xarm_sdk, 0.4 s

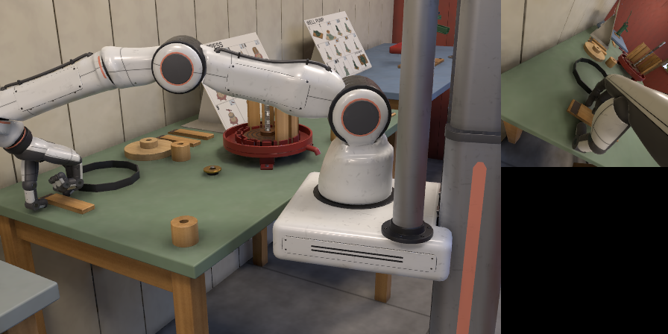R 757 75 758, -1 -3 -100, -25 -97 3, 28, tips 23 32 155, 23 101 156, 8 62 105, -14 57 94, -31 56 84. Base. Camera -122 1125 1302, 32 -88 -34, -94 -33 -3
arm.set_servo_cartesian([757.4, 75.2, 758.1, 178.2, 0.1, -14.6])
arm.set_gripper_position(178)
arm.move_thumb(23.4, 31.7, 154.5)
arm.move_index(23.3, 101.0, 156.1)
arm.move_middle(8.3, 61.9, 105.0)
arm.move_ring(-14.0, 57.2, 93.7)
arm.move_little(-30.6, 55.7, 84.2)
base.move(0.0, 0.0, 0.0)

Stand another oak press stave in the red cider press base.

arm.set_servo_cartesian([756.9, 75.2, 753.5, 178.1, 0.2, -14.7])
arm.set_gripper_position(85)
arm.move_thumb(24.3, 45.1, 155.1)
arm.move_index(24.3, 90.0, 157.0)
arm.move_ring(-14.0, 57.2, 93.9)
arm.move_little(-29.9, 55.8, 83.7)
base.move(-0.1, -0.1, 0.0)
